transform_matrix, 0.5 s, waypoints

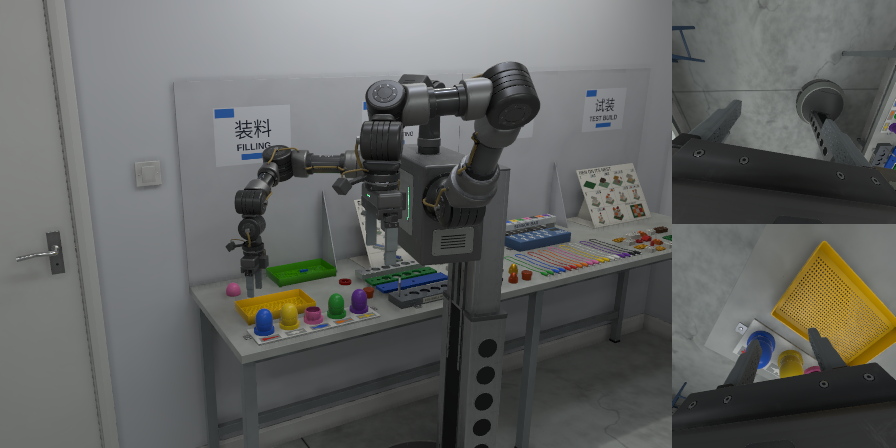R 532 -227 920, 0 0 -100, -44 -90 0, 64. L 358 523 1287, 0 0 -100, 0 -100 0, 110. Base. Camera 700 1577 1660, -23 -93 -28, -97 24 0
right matrix: 0.900 -0.436 0.001 0.532 -0.436 -0.900 0.002 -0.227 0.000 -0.003 -1.000 0.920; gripper: 0.064
left matrix: 1.000 0.000 -0.001 0.358 0.000 -1.000 -0.001 0.523 -0.001 0.001 -1.000 1.287; gripper: 0.110
base: 0.000 0.000 0.000

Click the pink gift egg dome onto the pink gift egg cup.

right matrix: 0.900 -0.437 0.000 0.573 -0.437 -0.900 0.000 -0.424 0.000 0.000 -1.000 0.899
left matrix: 1.000 0.000 0.001 0.357 0.000 -1.000 -0.001 0.523 0.001 0.001 -1.000 1.286
